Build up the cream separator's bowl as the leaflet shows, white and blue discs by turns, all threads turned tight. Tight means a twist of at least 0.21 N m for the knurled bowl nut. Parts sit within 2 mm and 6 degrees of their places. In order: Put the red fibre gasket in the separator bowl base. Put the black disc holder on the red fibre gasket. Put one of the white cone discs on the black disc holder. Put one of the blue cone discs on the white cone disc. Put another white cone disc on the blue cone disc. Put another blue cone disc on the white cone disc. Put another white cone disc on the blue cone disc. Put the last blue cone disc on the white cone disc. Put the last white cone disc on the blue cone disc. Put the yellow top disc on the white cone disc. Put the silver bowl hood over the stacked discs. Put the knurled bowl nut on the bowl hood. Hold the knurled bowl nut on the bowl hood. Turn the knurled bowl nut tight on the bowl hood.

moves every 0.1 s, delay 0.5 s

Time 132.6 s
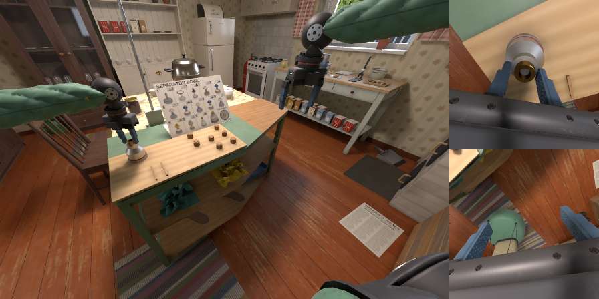C538 R567556386500600500597500523110e658480300 L399597386500600500599500517040e324538284

L500500500500445500500
L500500499500444500500
L500501499500446500500e501497501
L500501499500446500500
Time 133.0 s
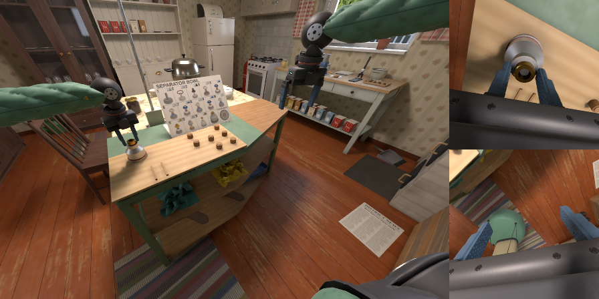C538 R567556386500600500597500523110e658479300 L399597386500600500555500583040e324537284

L500500499500445500500e503494503
L500500499500445500500
L500499499501444500500e502494501
L500501499500445500500
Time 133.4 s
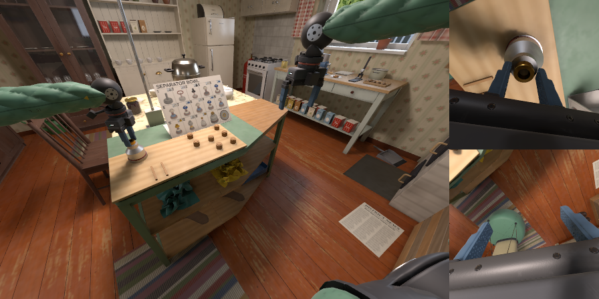C538 R567556386500600500597500523110e658480300 L399597386500600500478500597040e325534284

L500500499500445500500e503494503
L500500499500444500500
L500500499500444500500
L500501499500444500500e502494501
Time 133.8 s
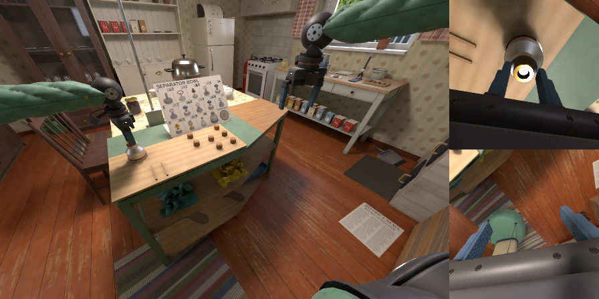C538 R567556386500600500597500523110e658479300 L399597386500600500414500550040e325532284

L500501499500446500500
L500500499500445500500
L500500499500444500500e502493501
L500500499500444500500
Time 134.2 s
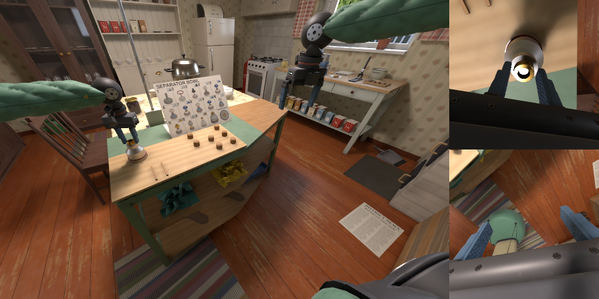C538 R567556386500600500597500523110e658480300 L399597386500600500404500471040e325530284

L500500499500446500500
L499500499500445500500e503493502
L499500499500445500500
L500500499500456500500
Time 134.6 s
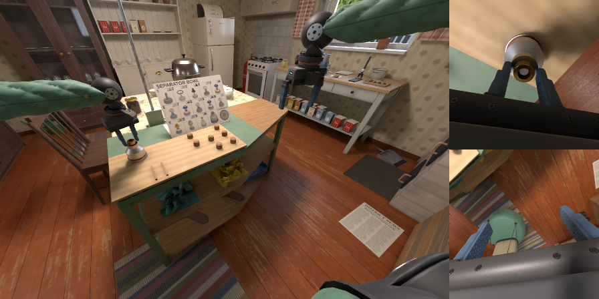C538 R567556386500600500597500523110e658479300 L399597386500600500456500410040e326527284

L500501499500478500500
hold
hold
L500500499500501500481
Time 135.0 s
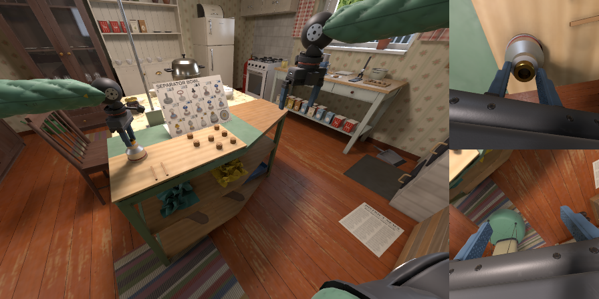C538 R567556386500600500597500523110e658480300 L399597386500600500534500406040e327524284

hold
hold
hold
L499501499500512500500e501498501
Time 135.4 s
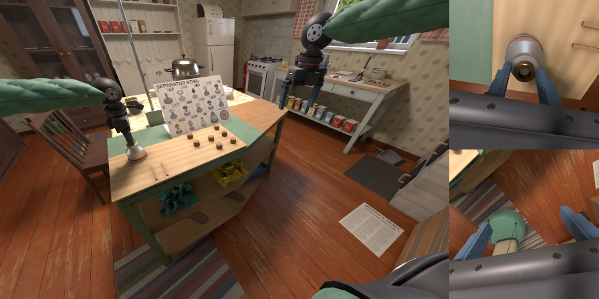C538 R567556386500600500597500523110e658480300 L399597386500600500552500414040e327524284

L499501499500534500500
L500501499500550500500
L500501499501555500500
L500501499501555500500e499506501
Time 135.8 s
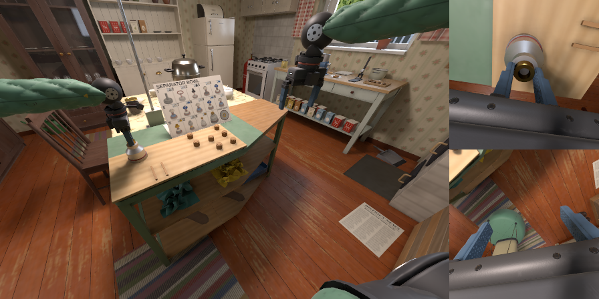C538 R567556386500600500597500523110e658480300 L399597386500600500551500414030e327524284

L500501499500555500500
L500501499500556500500
L500501499500555500500e499507502
L499501499500555500500
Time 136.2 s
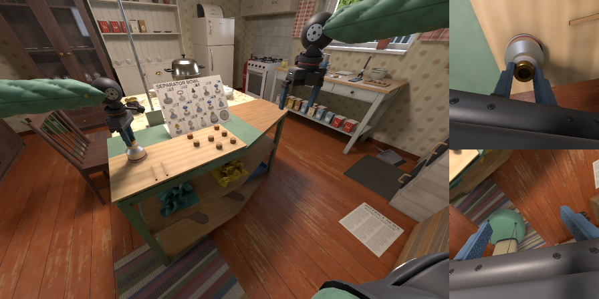C538 R567556386500600500597500523110e658480300 L399597386500600500491500400030e326526284

L499501499500555500500
L499501499500556500500e500506502
L499501499501555500500
L499501499501555500500e500506502
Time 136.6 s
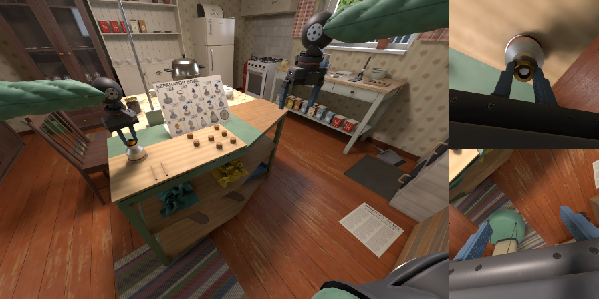C538 R567556386500600500597500523110e658480300 L399597386500600500421500438030e326529284

L499501499500555500500
L499501499500555500500e500505502
L499501499500555500500
L499501499500555500500e500505502
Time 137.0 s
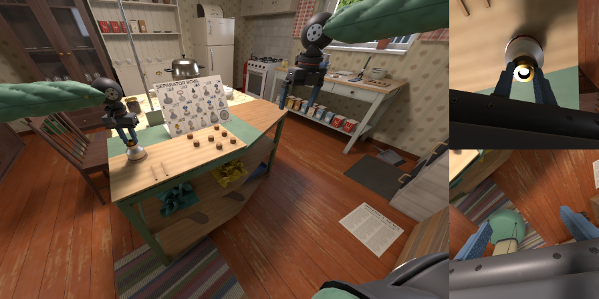C538 R567556386500600500597500523110e658480300 L399597386500600500401500515030e325531284

L499501499500555500500
L499501499500556500500e500505502
L499501499500555500500
L499501499501555500500e500504501
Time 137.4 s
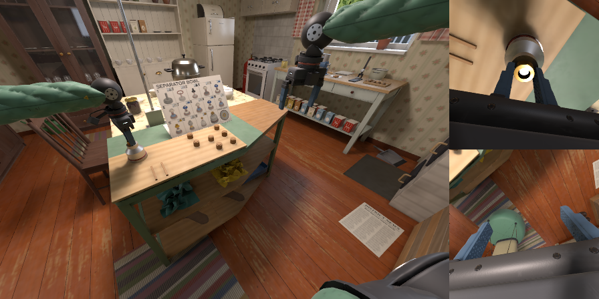C538 R567556386500600500597500523110e658479300 L399597386500600500444500583030e325534284

L499501499501555500500
L499501499501555500500
L499501499501556500500e500503501
L499501499501555500500
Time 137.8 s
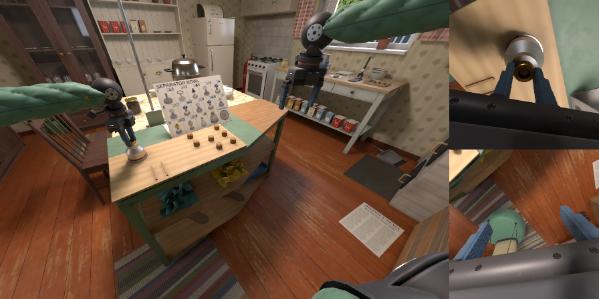C538 R567556386500600500597500523110e658480300 L399597386500600500521500598030e324536285

L499501499500555500500
L499501499500555500500e501505503
L499501499500554500500
L499501499500543500500
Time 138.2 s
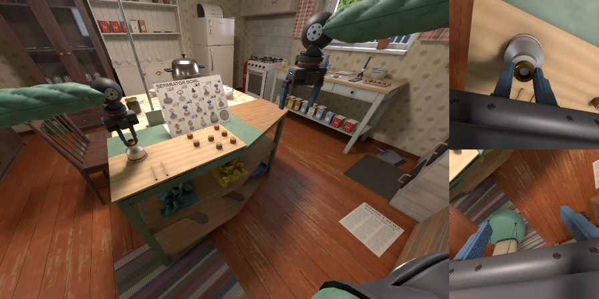C538 R567556386500600500597500523110e658479300 L399597386500600500586500551030e324537284

L499501499500521500500
hold
hold
L499501499500499500510
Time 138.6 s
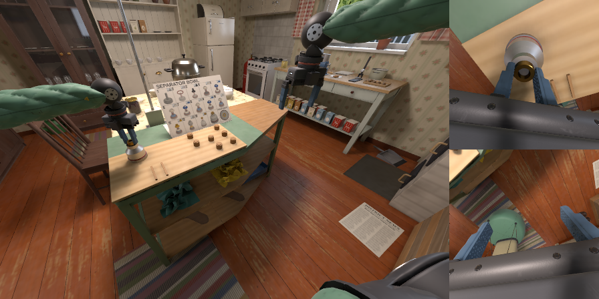C538 R567556386500600500597500523110e658479300 L399597386500600500596500473030e324539285

hold
hold
hold
L500500499501496500500
